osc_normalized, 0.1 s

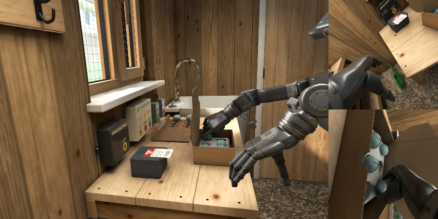R 571 -39 855, 49 -42 -76, 65 76 -1, 23, tips 15 20 124, 15 72 125, 7 44 64, -10 42 58, -22 41 52. L 420 436 918, 0 0 -100, -100 0 0, 96, tips 15 12 123, 21 -106 124, 4 -106 125, -13 -107 122, -28 -104 102. Base. Camera 512 968 1209, 24 -95 -21, -97 -24 -5

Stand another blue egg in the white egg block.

[0.000, 0.000, 0.000, 0.000, 0.000, 0.000, 0.83, -0.001, -0.012, 0.000, -0.001, 0.010, 0.000, 0.000, 0.000, 0.000, 0.000, 0.000, 0.000, 0.000, 0.000, 0.000, 0.000, 0.000, 0.000, 0.000, 0.000, 0.000, -1.00, 0.000, 0.000, 0.000, 0.000, 0.000, 0.000, 0.000, 0.000, 0.000, 0.000, 0.000, 0.000, 0.000, 0.000, 0.000, 0.000, 0.000, 0.000]
